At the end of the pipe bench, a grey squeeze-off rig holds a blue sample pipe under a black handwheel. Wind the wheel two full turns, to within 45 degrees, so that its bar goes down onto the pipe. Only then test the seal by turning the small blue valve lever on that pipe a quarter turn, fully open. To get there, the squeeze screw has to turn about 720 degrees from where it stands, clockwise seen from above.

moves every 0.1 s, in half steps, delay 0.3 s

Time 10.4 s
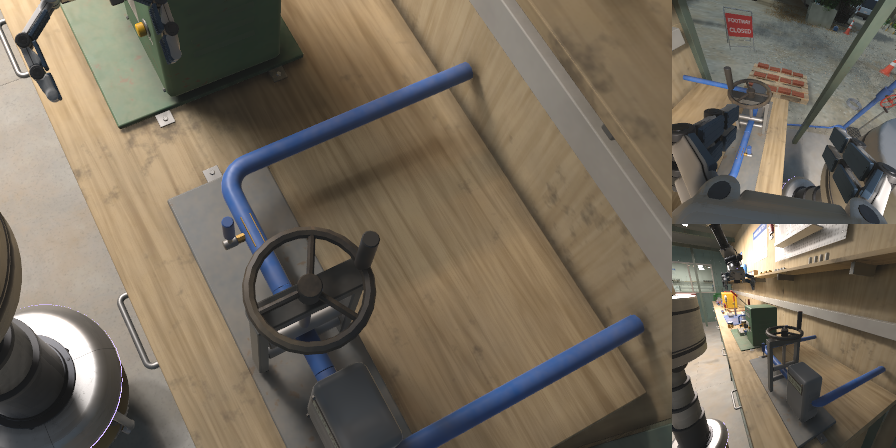C568 R454685362538551423410499455120e403585374

hold
R508500496502498501500
R523502490503496503500
R549504478508490506500
R575508468511484509500
R595512459514478511500
R605516453516476513495
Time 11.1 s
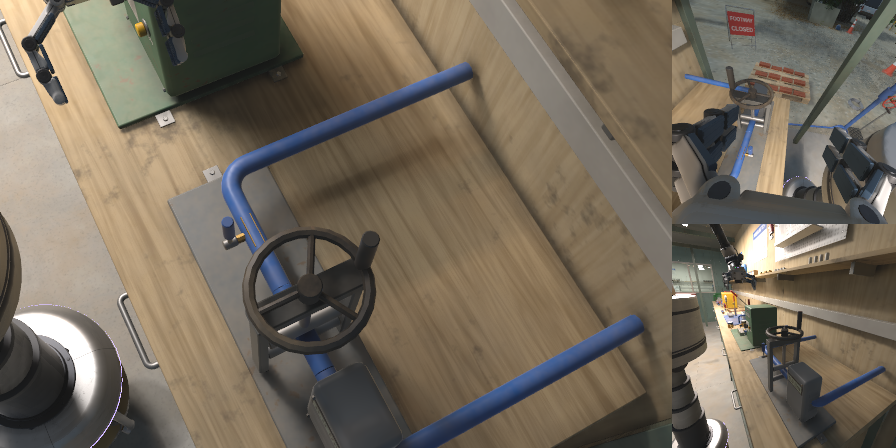C568 R457686361538553424411498454120e404584373

R607518453517474514500
R606522455517474514484
R605524456516474513500
R603530455516474513477
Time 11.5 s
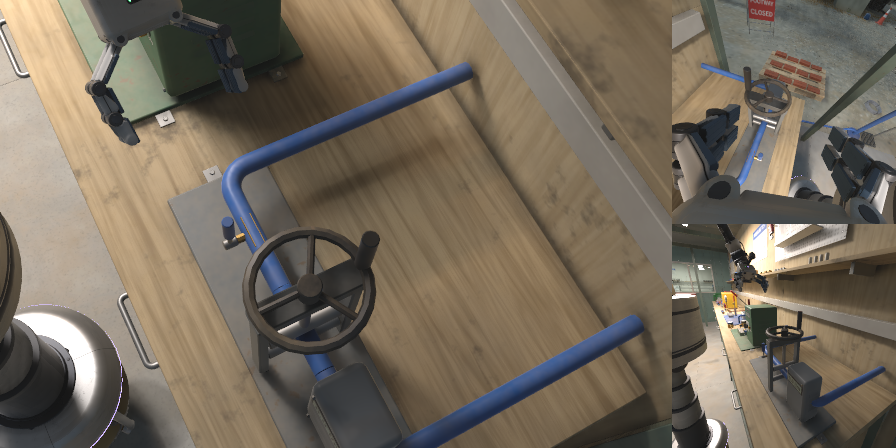C568 R475688353543563435419496442115e409582364

R603536455516474513500
R601542455517476514478
R596548457517476514500
R594556457517474514478
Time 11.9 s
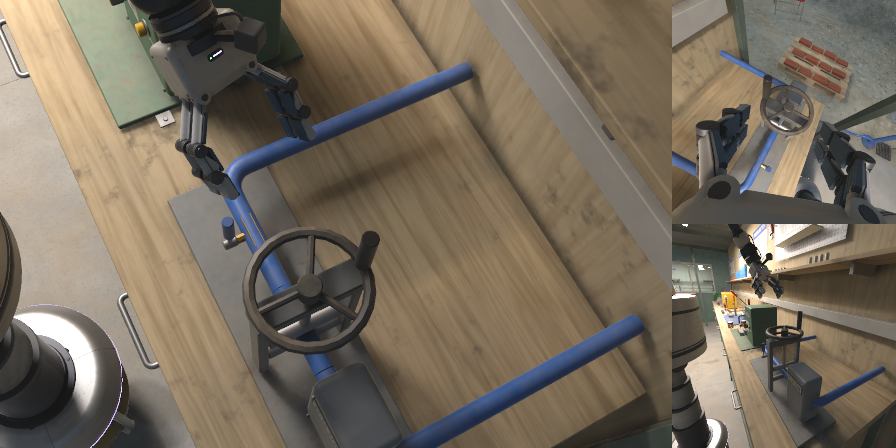C568 R496694344547573450430496428093e417583354

R585564458514476511500
R576566464512482507481
R558562473507490503500
R543554478504494501460
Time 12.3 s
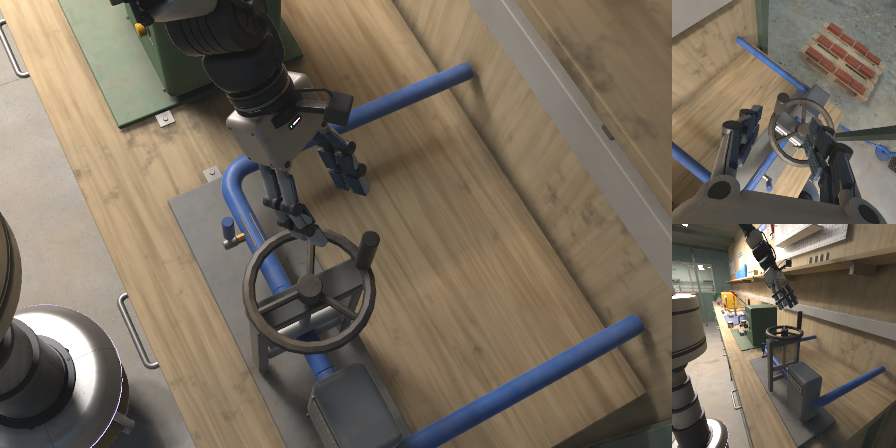C568 R515704335545583467443498418065e429589346

R528542487500498500460
R518526491500500500460
R508512496500500500464
hold
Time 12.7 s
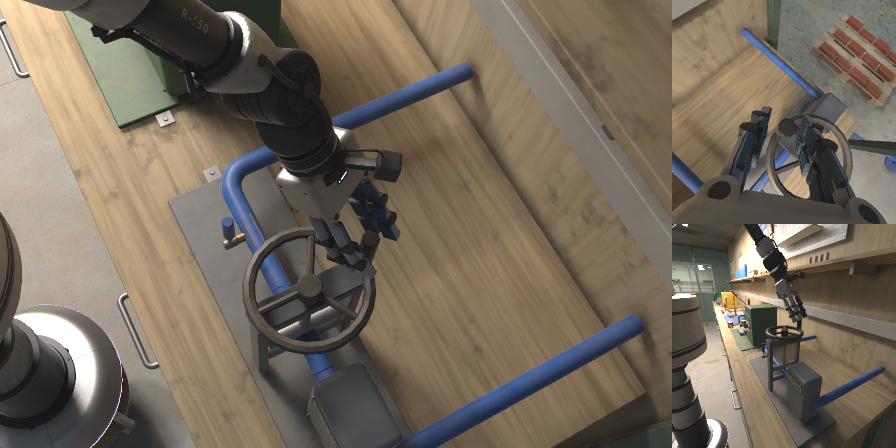C568 R526715330545585474449500414040e440600340

hold
hold
R502502501
R508502493500502500500
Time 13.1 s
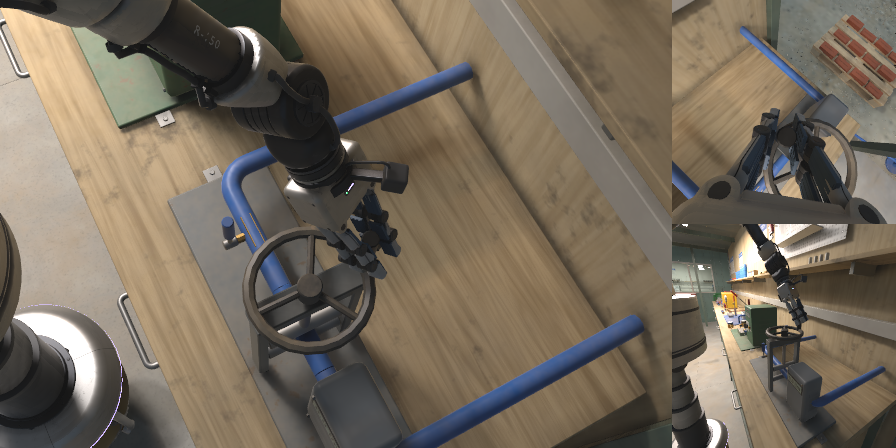C568 R527718329545585473449500414022e443603339

R512502482500504500500
R518502458500506497500
R520502434500510497500
R510502415498512499500
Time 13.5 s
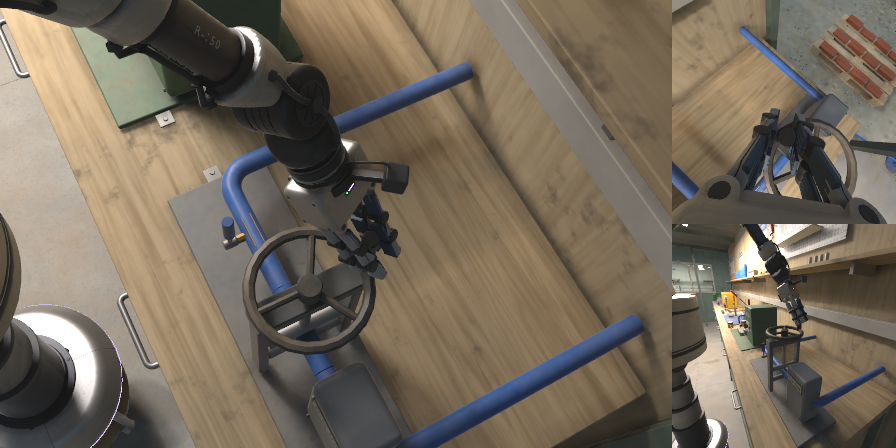C568 R527718328544586473448500415021e443603339

R493502410498514499500
R471502409497514500500
R450502416497514503500
R429502432501512506500
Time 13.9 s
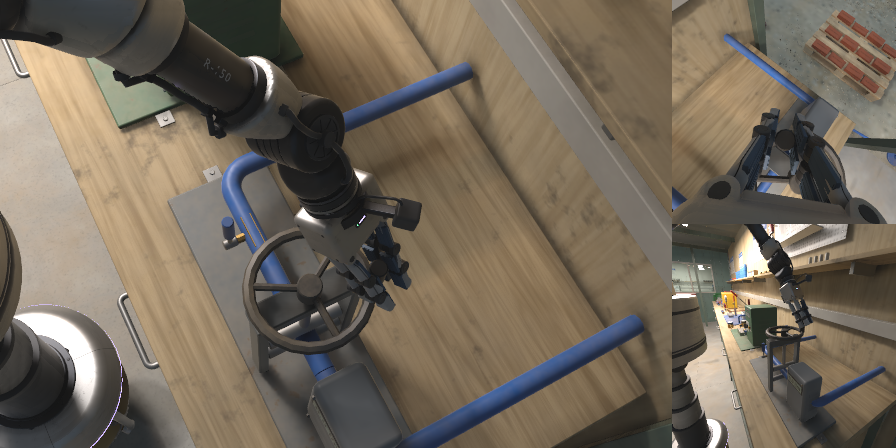C568 R530718317543585470441501419022e445604335

R412502450501508506500
R403502473501506506500
R402502490501504506500
R403504512502500507500
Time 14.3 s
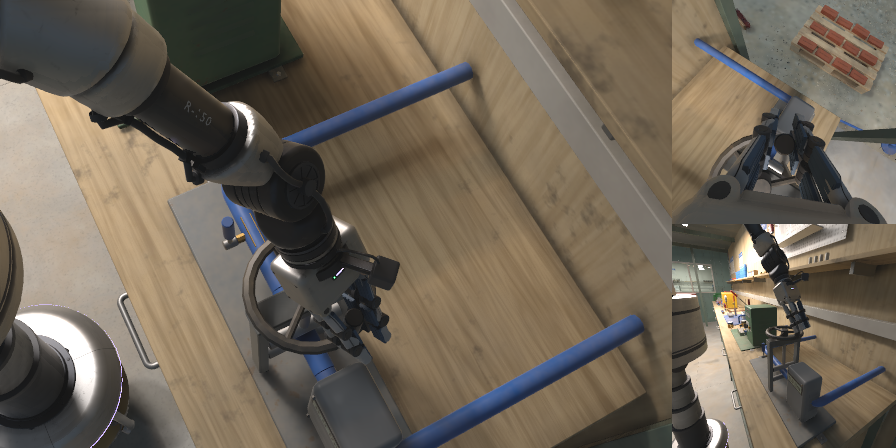C568 R522718302540585467434501425021e443601328

R409502527503498505500
R417504546502490507500
R428504560502488504500
R444504576501482506500
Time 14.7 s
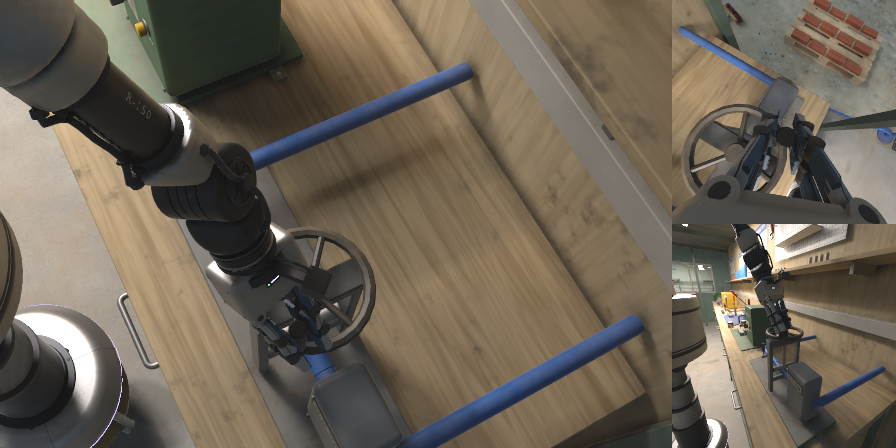C568 R505718302538586466432501427022e436594326

R461504587502480504500
R486504594503478503500
R509504597504476501500
R537504594503476500500
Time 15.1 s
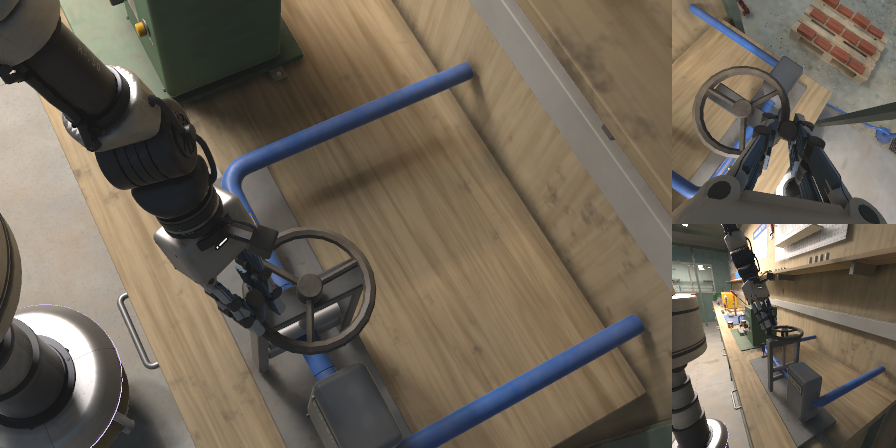C568 R492718312538587468437499422022e431589331

R559504586501474498500
R582502574501478496500
R590502555500484497500
R598502535499490494500
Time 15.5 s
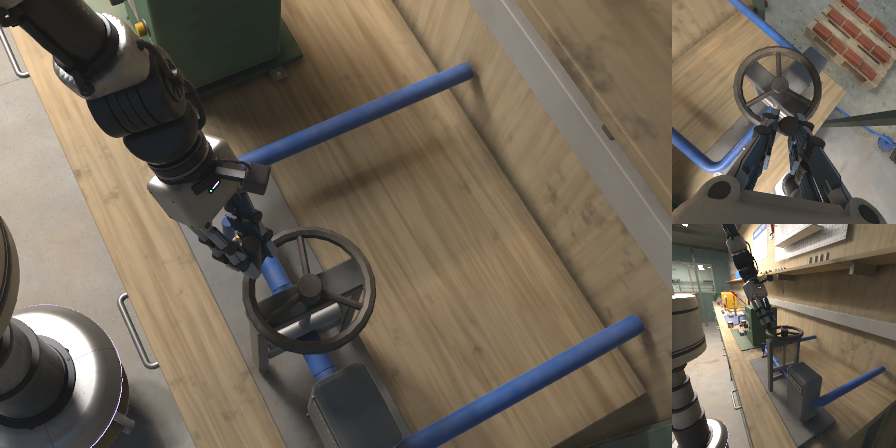C568 R491718329540588474447499415021e429588340

R596502518
R595502500499498494500
R598502484499500494500
R590500465499504494500
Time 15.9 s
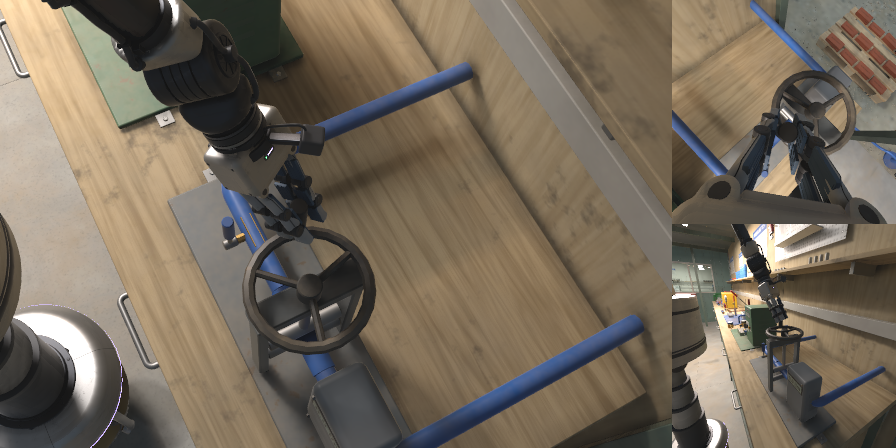C568 R507718339543587476454499411022e434593344

R579500450499506494500
R567500433499508494500
R552500423499512494500
R533500411498512496500
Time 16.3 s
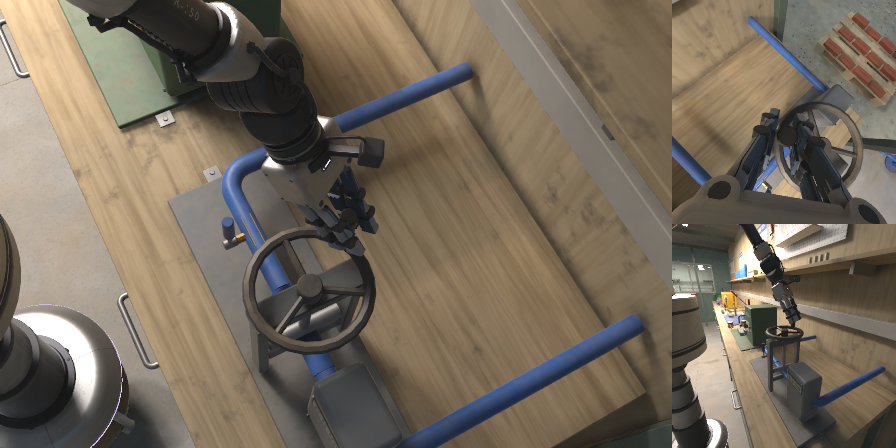C568 R522718334544586475451499413021e440600343

R511502406497514497500
R486502409498516499500
R465502413497514500500
R440502421499512504500
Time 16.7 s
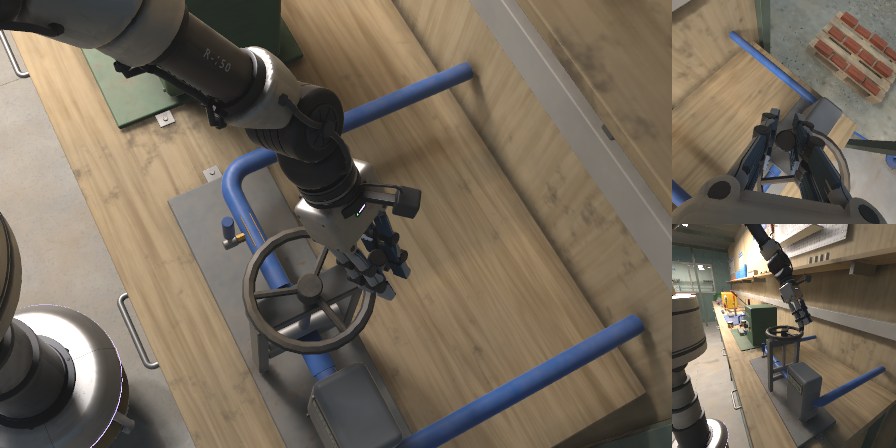C568 R530718320543586471444501417021e445604336

R424502436501512506500
R410502455501508506500
R405502474501506506500
R403502496501502506500
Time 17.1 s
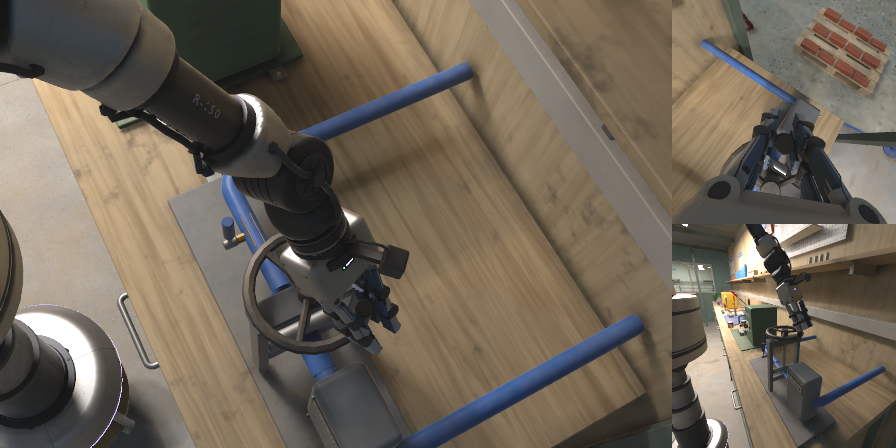C568 R525718305541585467435501424021e444603329

R405502513502500507500
R412502532502496507500
R418502547502492507500
R431502563502488504500
